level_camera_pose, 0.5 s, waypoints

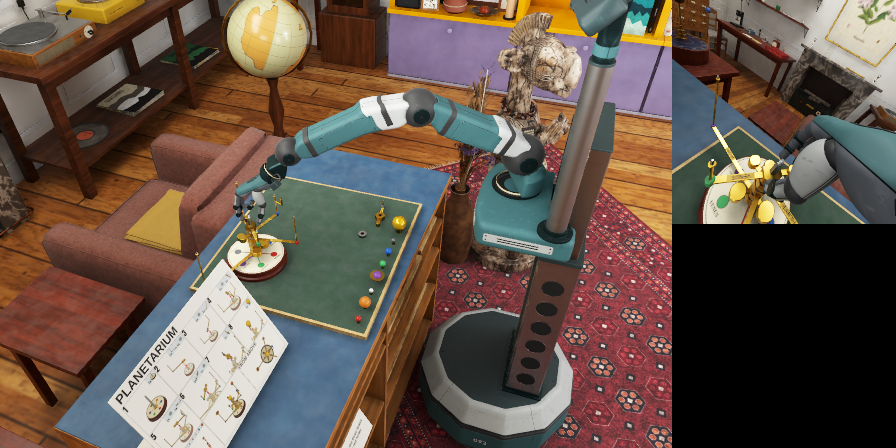R -288 1060 1247, -7 97 -24, -97 0 26, 21, tips 15 22 125, 15 72 125, 7 43 72. Base. Camera 1241, -3 66 75, 100 4 0
R428765562493597476403500526021t500500500i500500500m500500500 B500500500

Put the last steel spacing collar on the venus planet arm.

R428764562493597476403500526029t500492501i500510501m500500502
